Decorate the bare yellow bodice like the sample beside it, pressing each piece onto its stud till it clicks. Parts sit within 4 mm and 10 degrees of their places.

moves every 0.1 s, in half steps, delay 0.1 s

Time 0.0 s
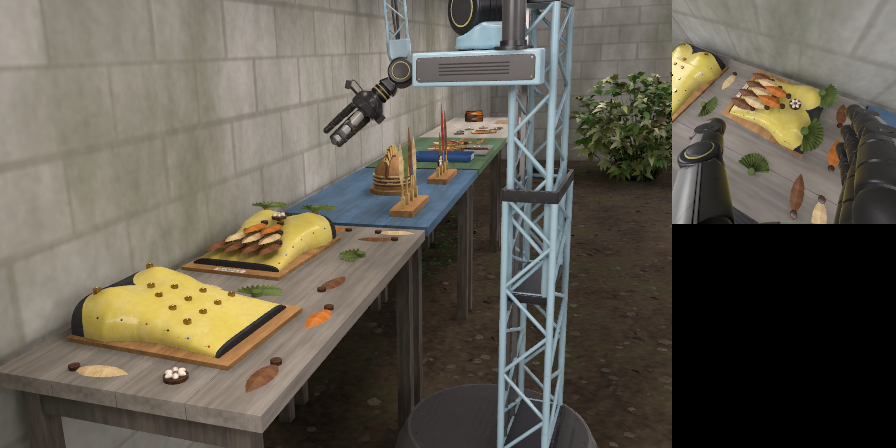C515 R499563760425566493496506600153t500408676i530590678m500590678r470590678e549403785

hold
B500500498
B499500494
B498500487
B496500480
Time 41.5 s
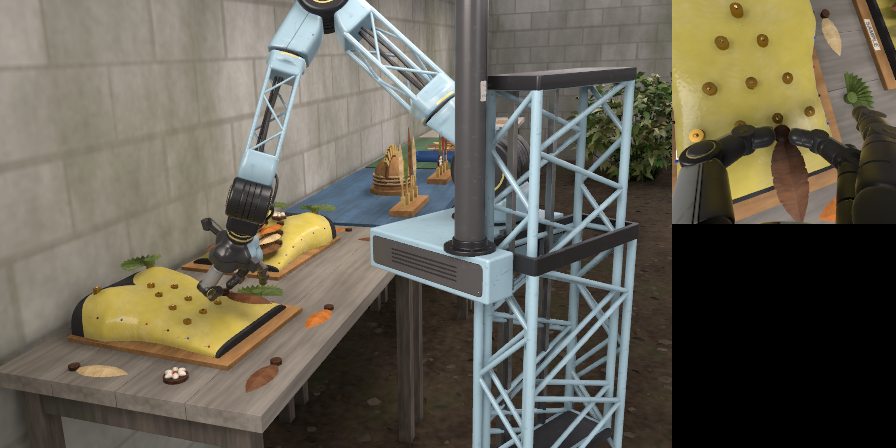C515 R433630604468584545563483576016t500477659i530597675m500516661r470597675e496473616

R498500500t500508495i500495502m500487493r500495502
R489504508t500508496i500497501r500497501
R476508516i500499500r500499500
R474512516i500502499r500502500
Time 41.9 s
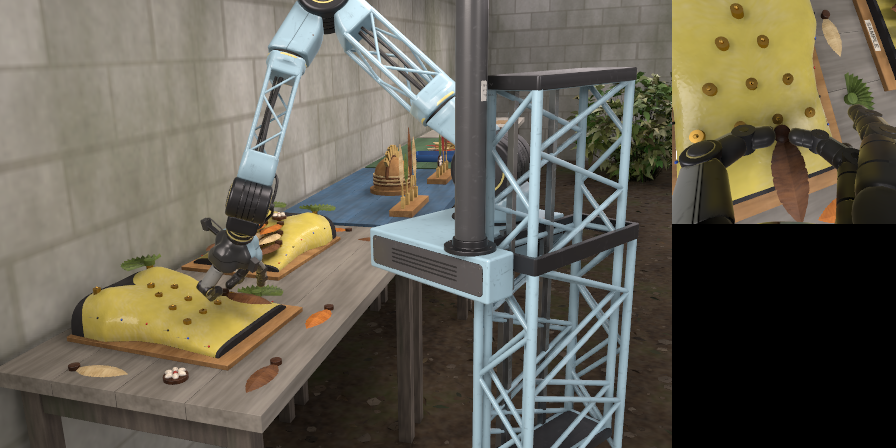C515 R432630604468583545562483576016t500477658i530592677m500516661r470592677e496473617

R482512513
R491512505500500500500
R496512501
R500510500
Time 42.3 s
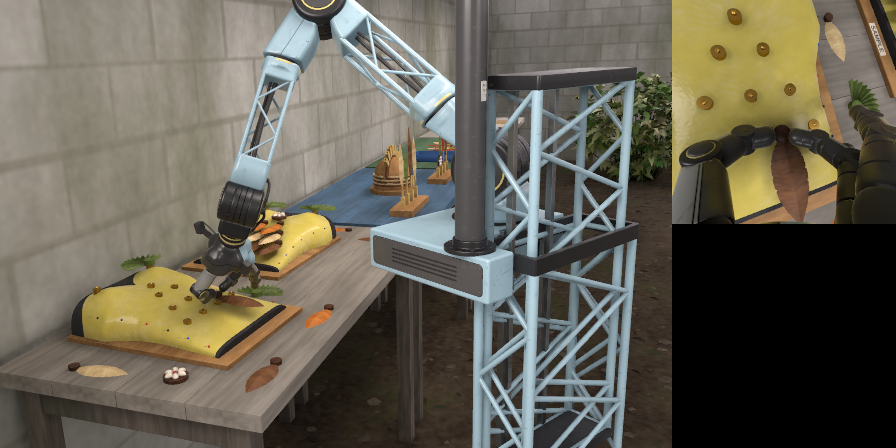C515 R428633607468584545562483576016t500477659i530594676m500516661r470594677e494476618

R500508500
R500506500
R500506500
Rr500500499
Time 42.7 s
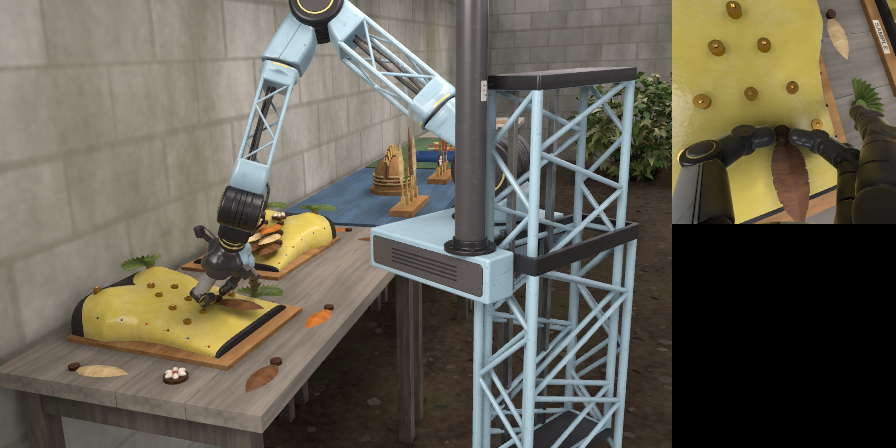C515 R428635607468584545562483576016t500477658i530594676m500516661r470594677e492478618

R500504502t500510495i500501500m500484491
Rt500511494m500482489
Rt500513493m500479488
Rt500515492m500476485r500501500
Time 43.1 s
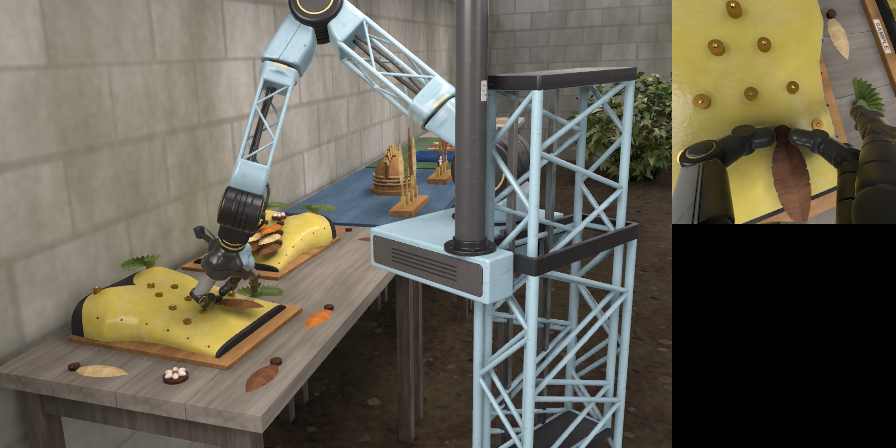C515 R428635607468584545562483576016t500477658i530595676m500516661r470594676e492478619

R500506500m500475484
R500512500
R500516500
R500518502
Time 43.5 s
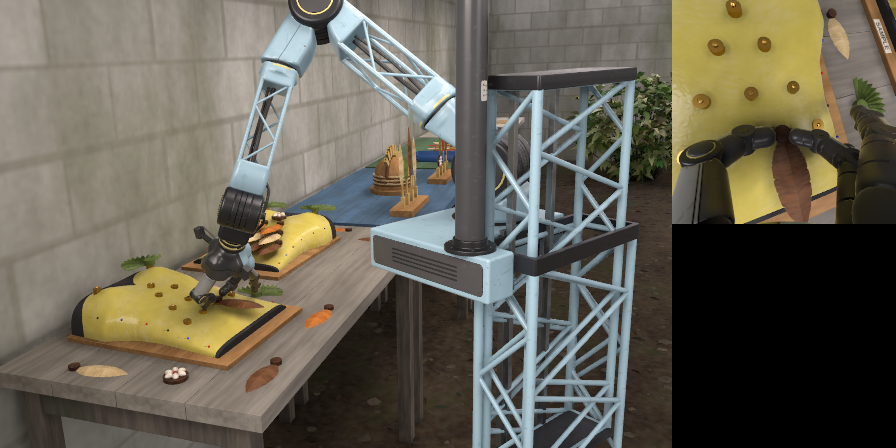C515 R428635607468584545562483576016t500478658i530595676m500517661r470595676e492478619

R500520502
R500524502
hold
R502524502
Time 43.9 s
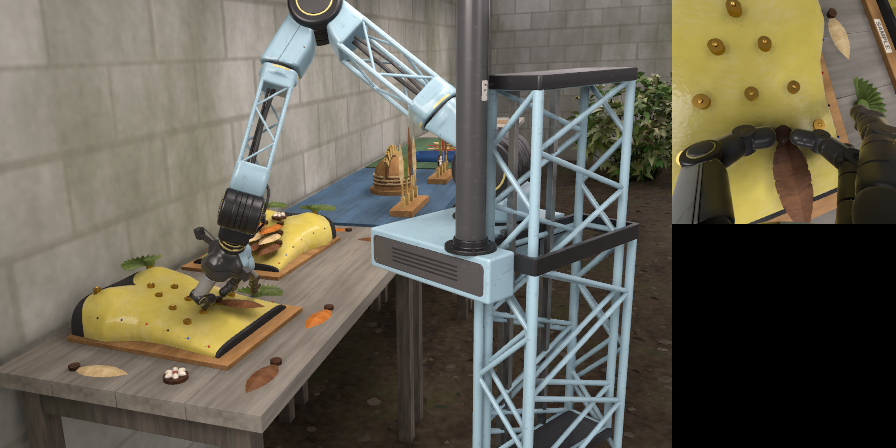C515 R428636607468583545562483576016t500478657i530595676m500518660r470595676e491479619

R502516502
R502506502
R502498502
R502492502
hold
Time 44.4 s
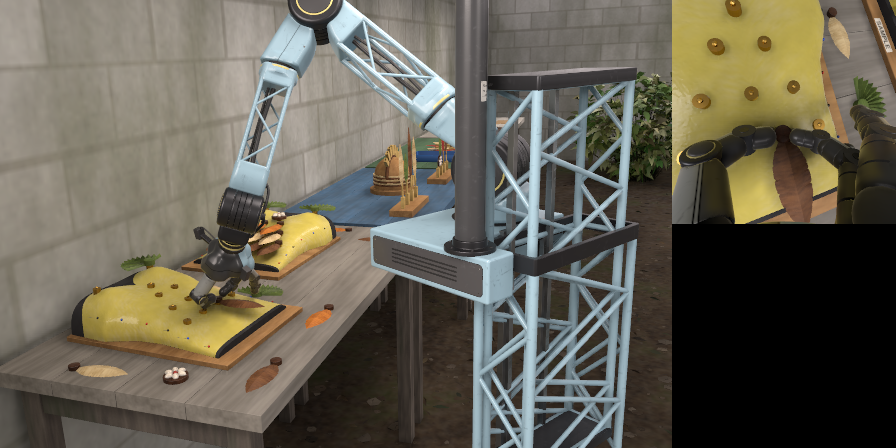C515 R428635607468584544562483576016t500478657i530595676m500517661r470595676e492478619

R500494500
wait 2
R498496500t500510495m500484491
R498498500t500502499m500497498
Rt500499500m500501500
R500496500
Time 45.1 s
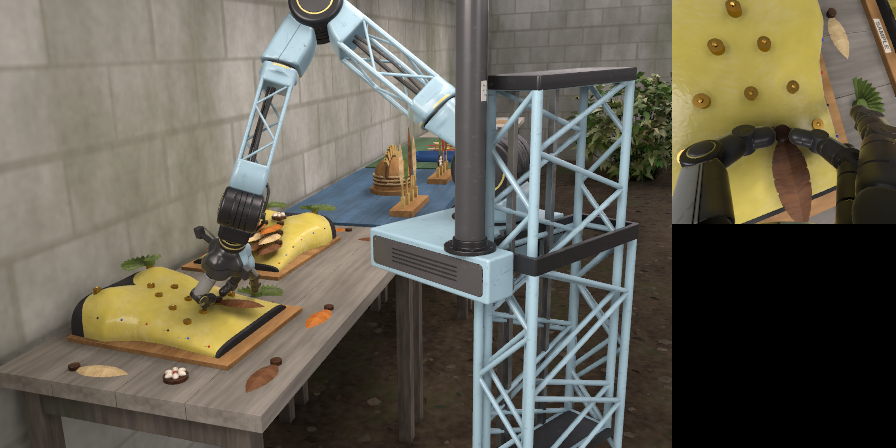C515 R428635607468584545562483576016t500478658i530595676m500516662r470595676e492478618

R500494500t500498500m500501500
R502488502t500497500i500505497m500503500r500505497
R502478502500502500500t500495500i500516491m500507499r500516491
R505470507500504500500t500493500i500520488m500509499r500517491
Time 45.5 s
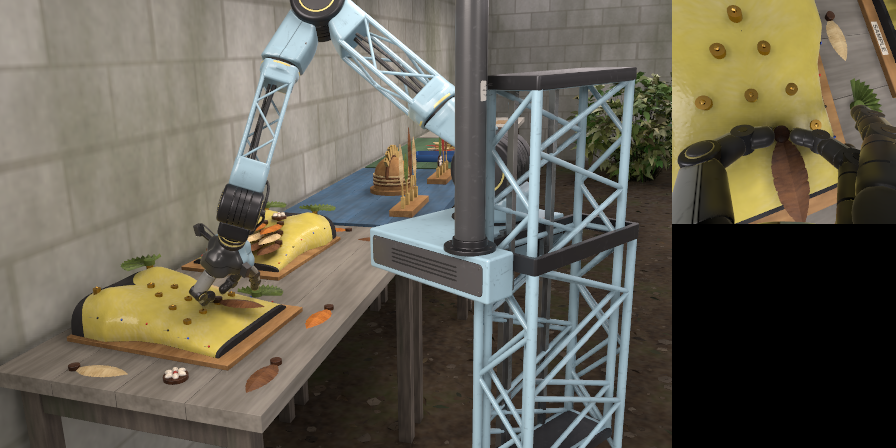C515 R428633607468584545562483576020t500476658i530597675m500518662r470597675e493477618

R523470531500512500500t500492500i500519488m500509498r500516490
R542476560500522500500t500495500i500515490m500506499r500514490
R555486580500530500500t500498500i500509493r500512491
R558494588500534500500i500506495
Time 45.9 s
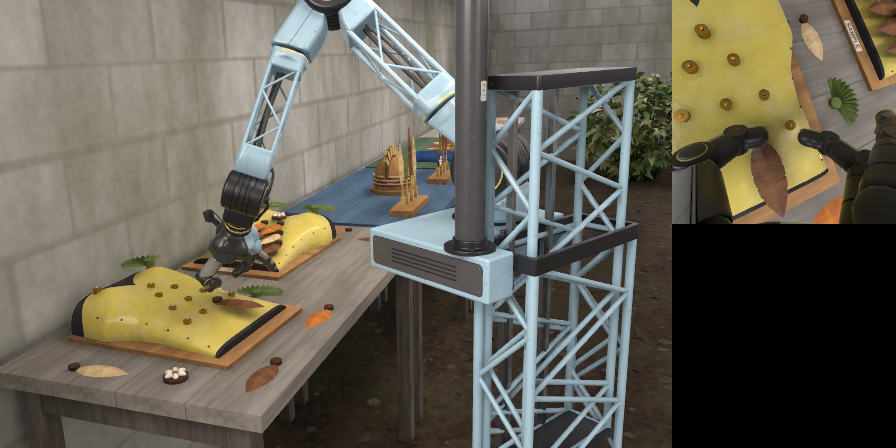C515 R434627616474583548571483568036t500469658i530620661m500528660r470618662e499471619

R559498590500536500500t500501500
R561502590500536500500r500502498
R561504590502534500500
R561506590502534498500e524502535
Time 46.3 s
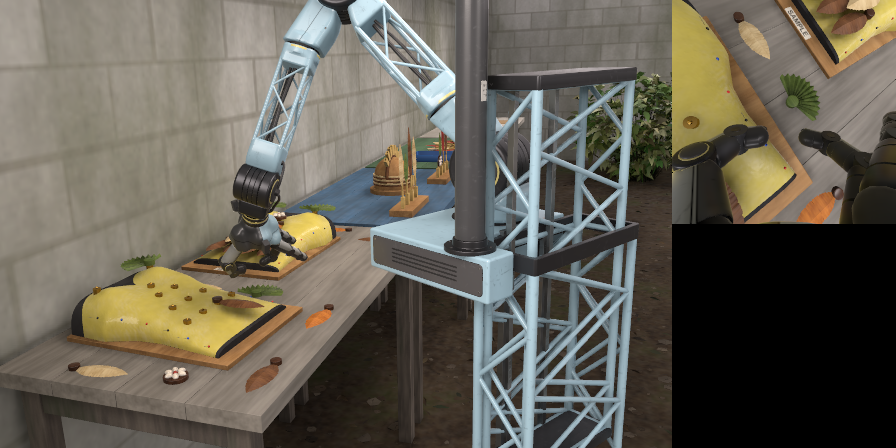C515 R448627635487583553587484547036t500469658i530624657m500528660r470624658e506468624

R561504590502536498500e524502539
R561504592502536500500
R561506590500534500500
R561506590500534500500
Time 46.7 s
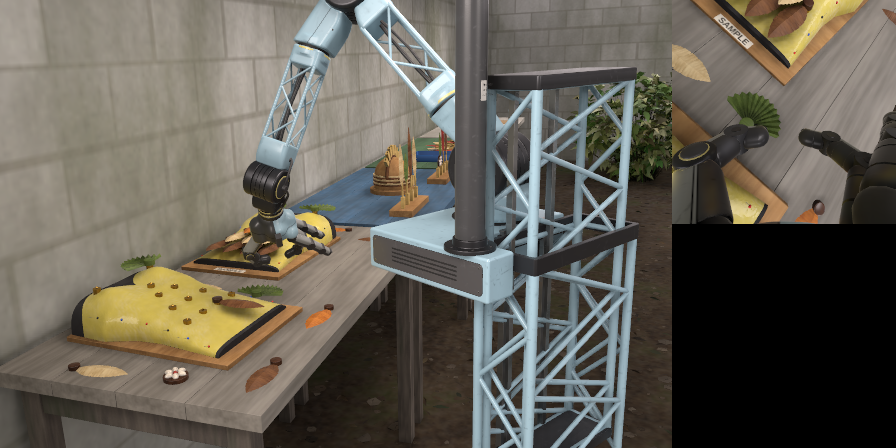C515 R461628655501583556596483523036t500469658i530624657m500528660r470625657e512468632

R561504592502536500500
R559504590502536500500
R561506590502534500500
R561506592500534500500
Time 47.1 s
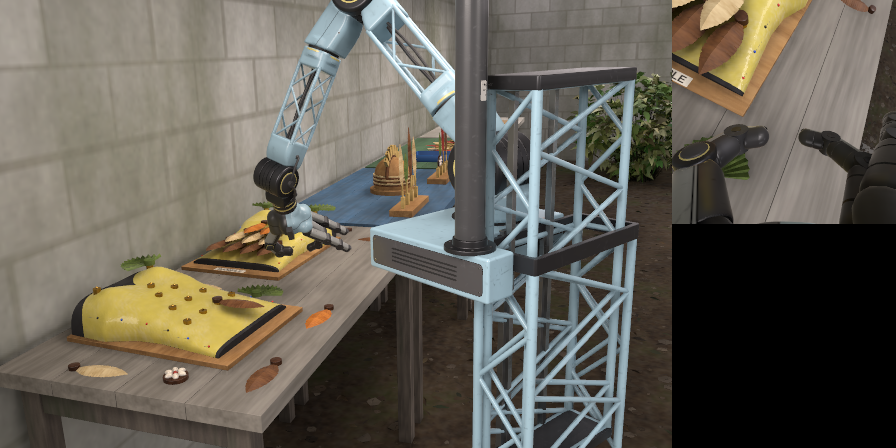C515 R475629674516583554599483497036t500469658i530624657m500528660r470625657e517469639

R561504592500536500500
R561504592502536498500
R561506590502534498500
R561506592500534500500
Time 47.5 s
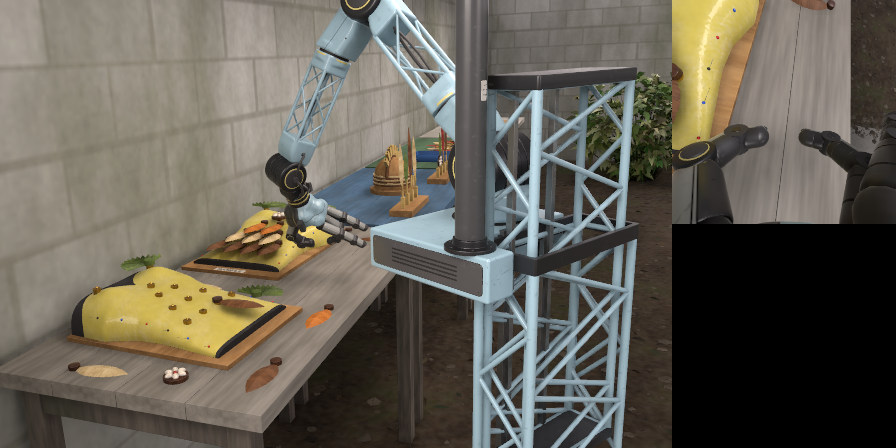C515 R488631694530583548594482471036t500469658i530624657m500528660r470625657e523472648

R561504592500534500500
R561504592502534500500
R561504592502536500500
R561506592502536500500
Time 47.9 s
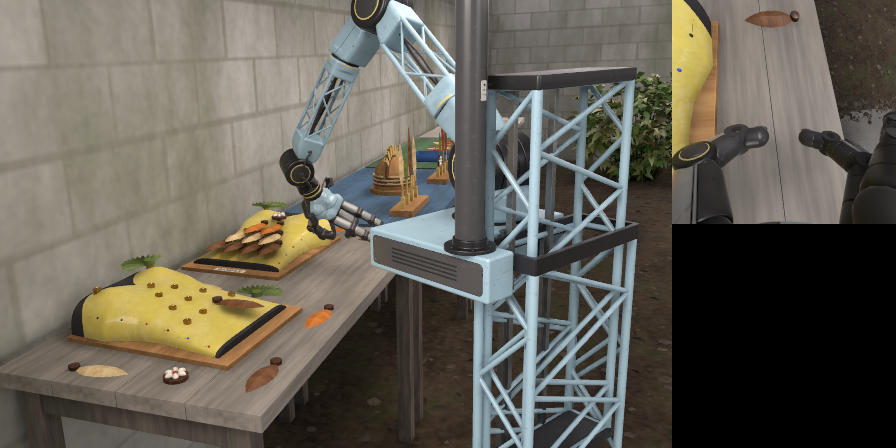C515 R502632714542582538583482447036t500469658i530624657m500528660r470625657e529477657

R561504594502534500500
R561506592500534500500
R561504592500534500500
R563506593502534500500
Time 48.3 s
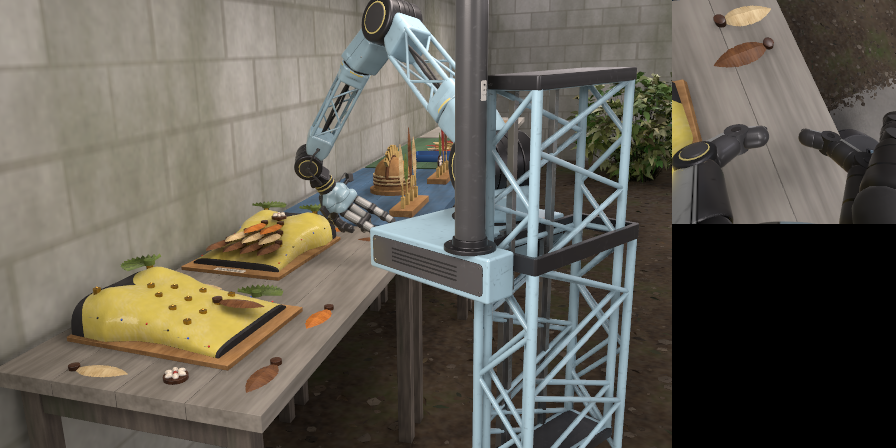C515 R516633733551582526566482427036t500469658i530624657m500528660r470625657e536484668

R563506593502534500500
R561504594502536500500
R561504594502534500500
R558506588502532500500
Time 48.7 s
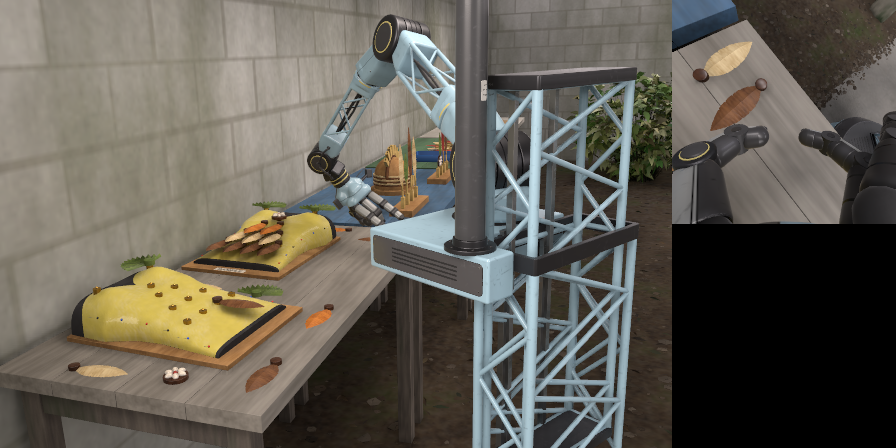C515 R529634753556582511544482412036t500469658i530624657m500528660r470625657e542495678

R550504573502526500500
R537502553502520500500
R518500527
R505500509502502500500
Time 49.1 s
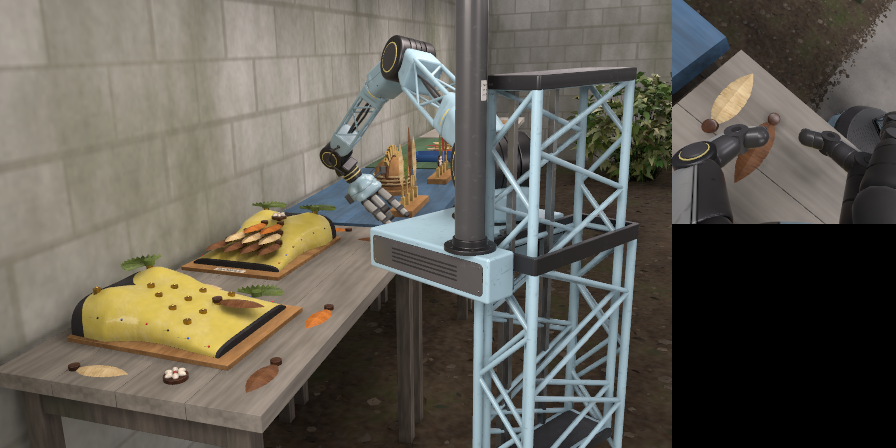C515 R539635767557582501526482405036t500469658i530624657m500528660r470625657e547508686

hold
hold
R521530505
R538556512
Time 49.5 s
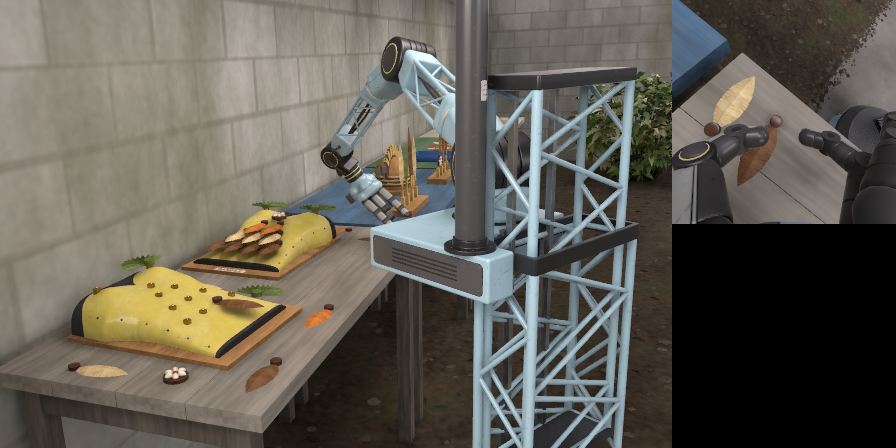C515 R539635767557582502527483405036t500469658i530624657m500528660r470625657e547508687

R534564511
R515552506500500500500
R502538500
R498526500
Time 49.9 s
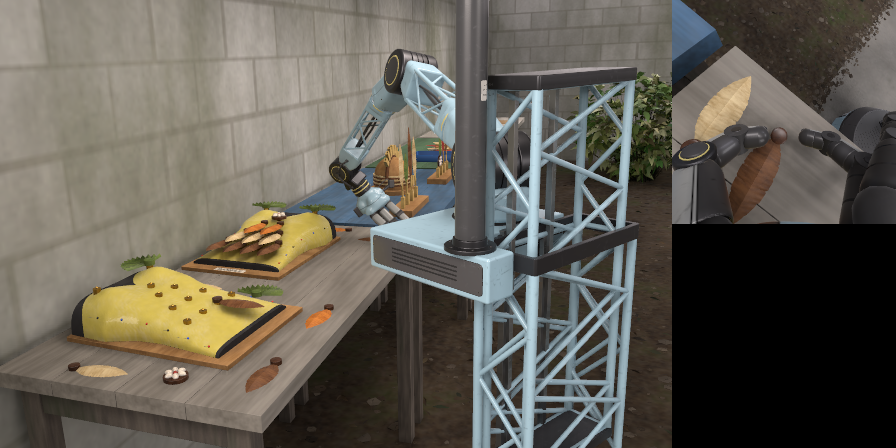C515 R545648769558582501526483405036t500469658i530624657m500528660r470625657e549516690

R500512500
hold
hold
Rt500503501m500496500
Rt500504501m500495500
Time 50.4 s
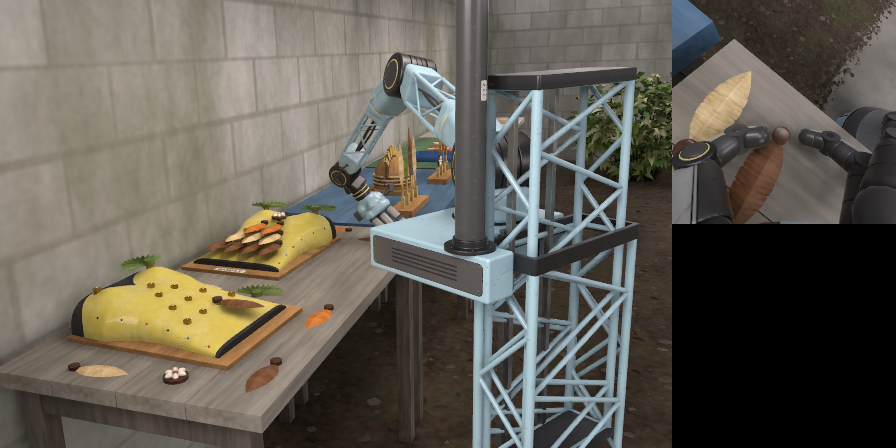C515 R545650769558582501526483405036t500470657i530624657m500528660r470625657e549518691

Rt500504500m500495500
Rt500504500m500495500
Rm500495500
R500500498t500503500m500495500
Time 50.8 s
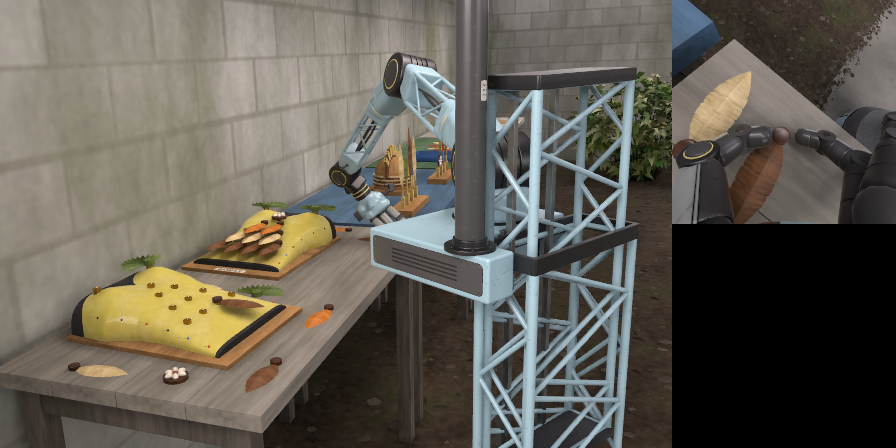C515 R545650769558582501526483405026t500473658i530624657m500523660r470625657e549518691

Rt500503500m500495500
R500500500t500504500m500495500
Rt500504500m500495500
Rt500500499m500499499
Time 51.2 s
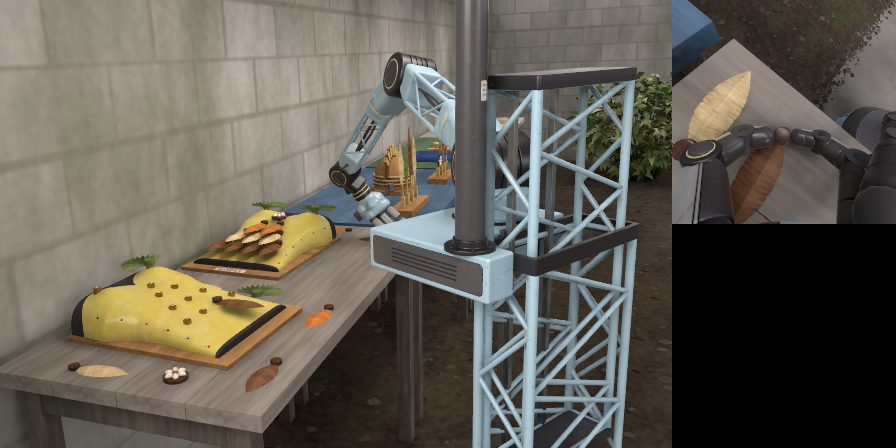C515 R545650769558582501526483405018t500477658i530624657m500517660r470625657e549518691

Rt500502498i500498502m500494497r500497502
Ri500495504r500495504
R500494500t500504498m500493497r500494505
R500484500i500496503
R494474489500496500500t500505498i500495504m500492496r500495504
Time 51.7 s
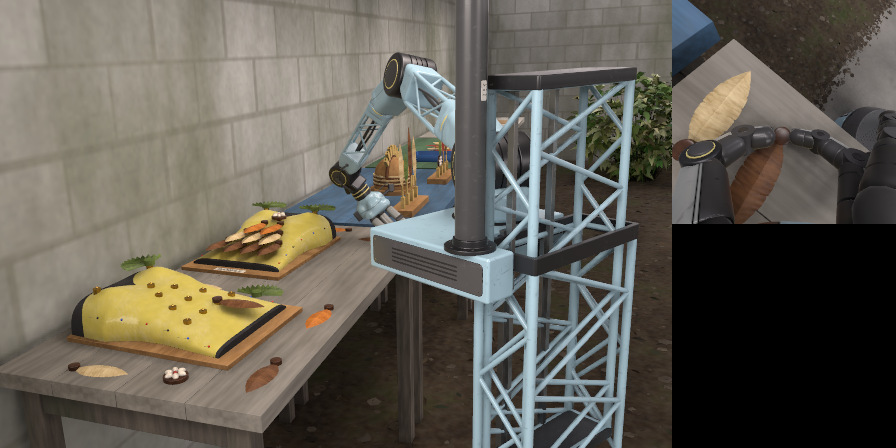C515 R545650769558582501526483405016t500477658i530620661m500517660r470620660e549518691

R481468471500488500500i500495504m500491496r500495504
R468468450500478500500i500495504m500490495r500495504
R455474430500468500500
R451482419500464498500t500507497i500497502m500489494r500497502
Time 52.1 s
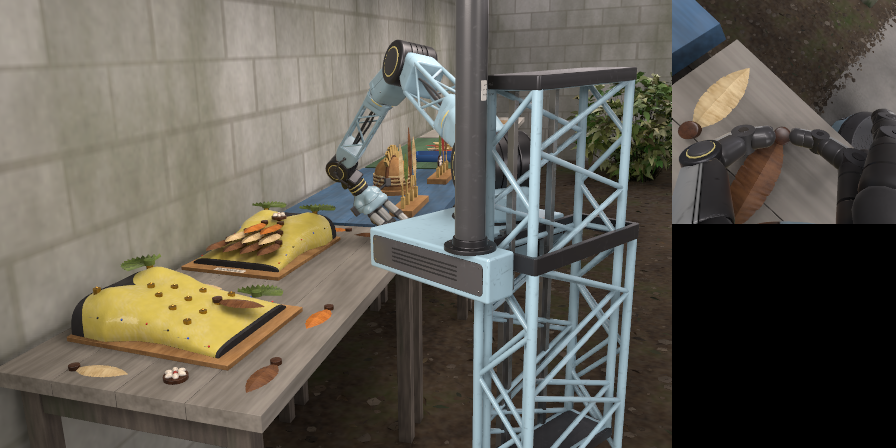C515 R541644763557582507535483408016t500477658i530615665m500516661r470615665e548508687

R446486415500462498500i500497502m500488494r500497502
R449488417500462500500i500496502m500487493r500497502
R449488417498462500500
R449490417498462500500t500508496i500497502m500486492r500497502
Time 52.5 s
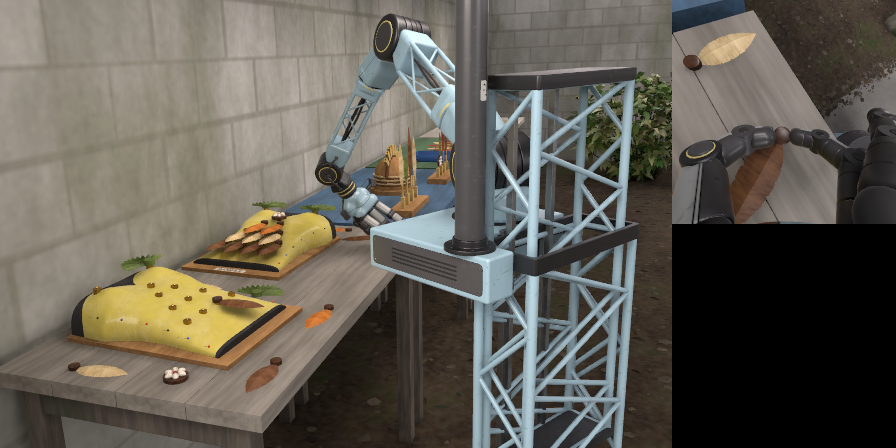C515 R530641746553581523560483422016t500477658i530611667m500516661r470611667e542493677

R449492417498462500500
R449490417500464500500t500509495i500497502m500484491r500496502
R449490417500464500500
R449490417498462498500t500510495i500497502m500483490r500497502
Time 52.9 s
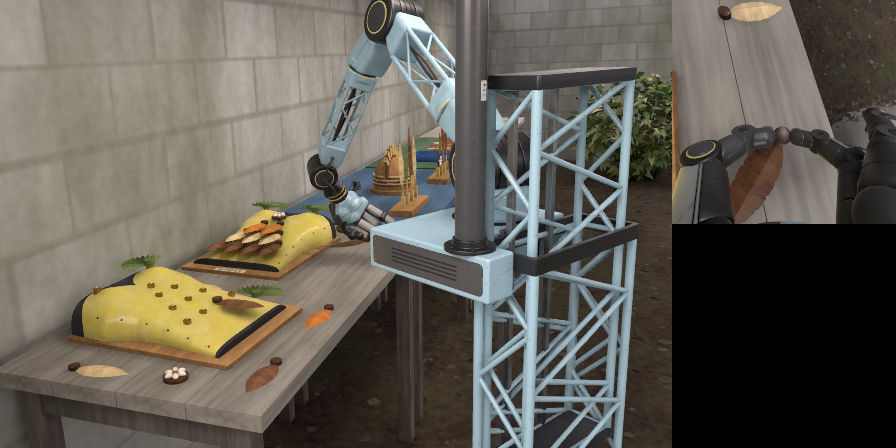C515 R519638729544582537580483442016t500477658i530608669m500516661r470608669e536482666

R449490417498462498500
R449492417500462500500t500511494i500497502m500482489r500497502
R447492417500462500500
R449490417498462500500t500512494i500497502m500480488r500497502
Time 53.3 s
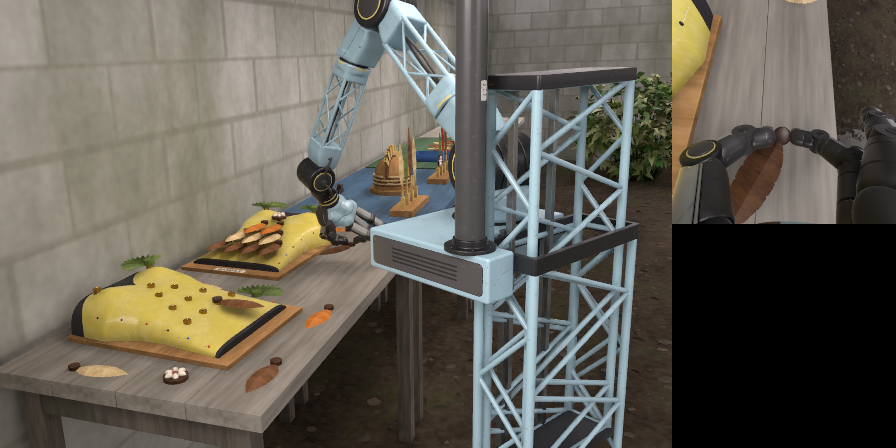C515 R507636711532581548593483468016t500477658i530605671m500516661r470605671e531475656

R449490419498464500500
R449490419500464500500t500513494i500497501m500479487r500497501
R449492419500462500500
R449492419500462500500t500514493i500497501m500477486r500498501
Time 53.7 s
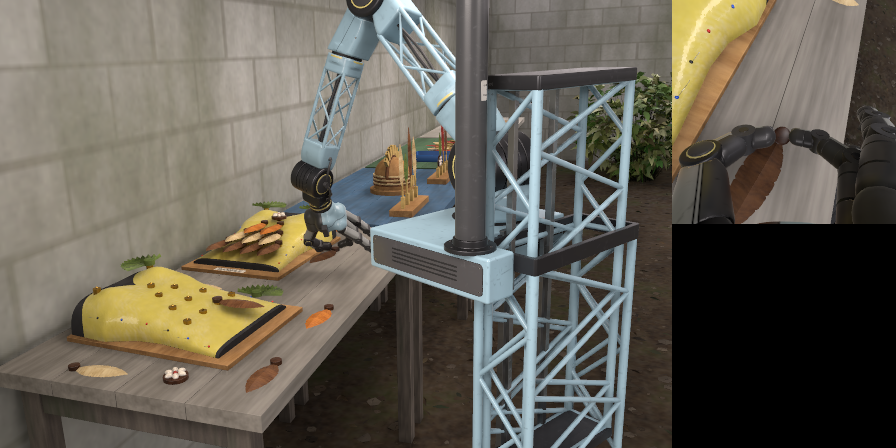C515 R495634693517582555598482495016t500477658i530602673m500516661r470602673e526470647

R449490419498462500500t500514492i500497501m500477485r500497501
R447490417498460500500
R449490419500460500500t500515492i500497502m500476484r500496502
R449490417500462500500
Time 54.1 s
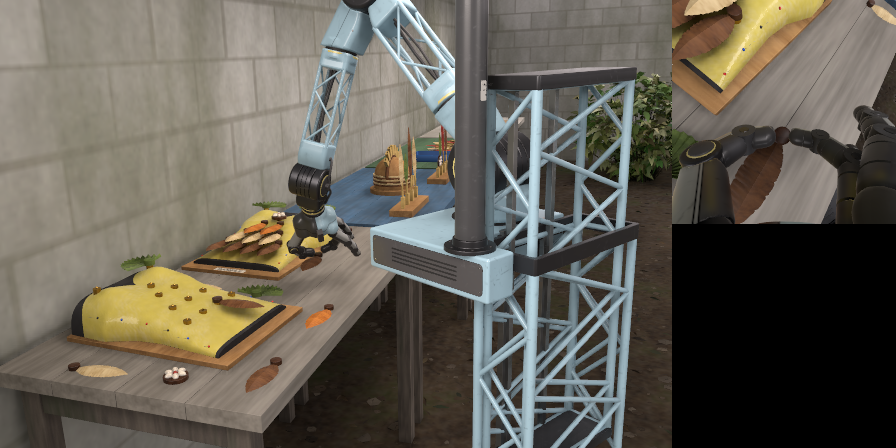C515 R483632676500582557595482524016t500477658i530598674m500516661r470598675e522466640

R449492417500462500500e491492479
R449492419498462502500i500498501r500498501
R449492421498462500500
R447490419500462500500
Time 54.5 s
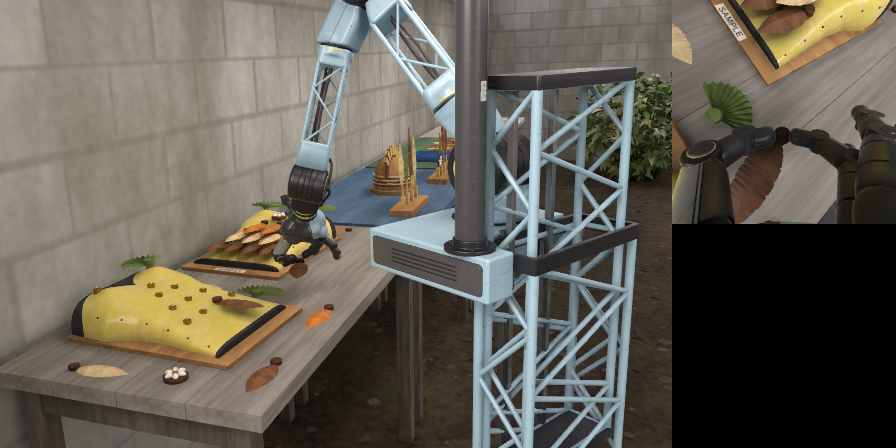C515 R472630658484582555584483551016t500478658i530596676m500516661r470596676e520464634

R447490417500460500500
R449490419498460500500
R449490419498462502500
R449490419500462502500
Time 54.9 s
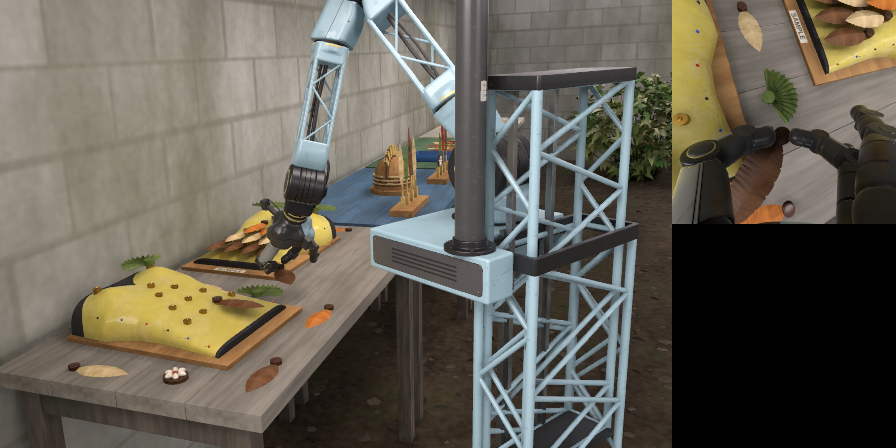C515 R460628640469582548566482573016t500478658i530595676m500516661r470595676e517463628

R447492417500460500500
R447494417498460500500
R449496419498462500500
R449498419498462500500
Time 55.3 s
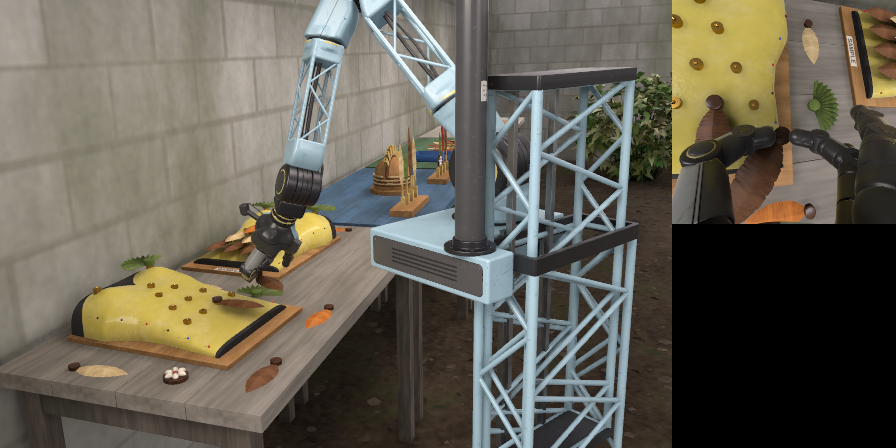C515 R448626621456582537542482589016t500478658i530595676m500516661r470595676e513462623

R447500417498460502500
R447504419500460502500
R447510419500462500500
R452512426498466500500
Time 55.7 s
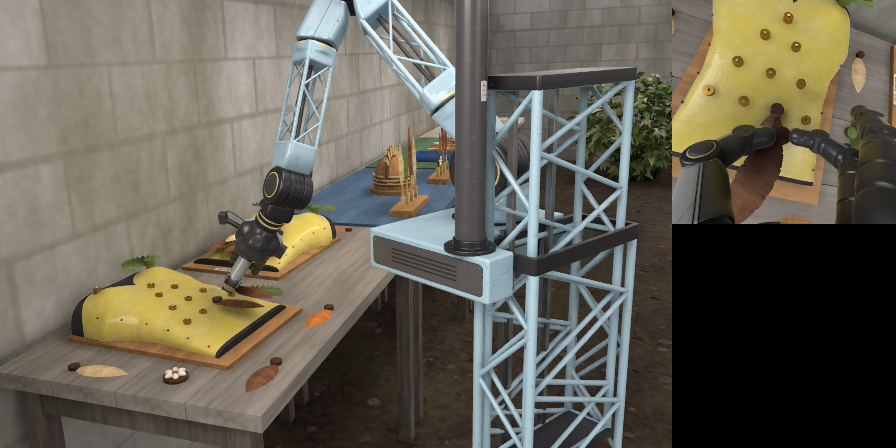C515 R436626603447582523515482597016t500478658i530595676m500516661r470595676e508464620

R462514441498470500500
R476510463500480500500
R489504483
R497498496498498502500t500513492i500499500m500477485r500499500
